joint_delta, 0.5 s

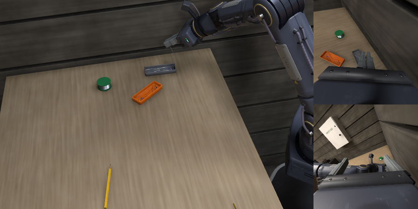R joints -7 -3 0 112 80 42 96, 465 -68 351, 58 81 -7, 73 -55 -41, 110. L joints -28 38 -3 96 89 -39 100, 629 75 113, 79 15 -59, 19 -98 0, 3. Torso joints 381. Camera 3 1052 903, 43 -60 -68, -84 -54 -5

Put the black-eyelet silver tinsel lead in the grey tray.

L539541477488428548557497
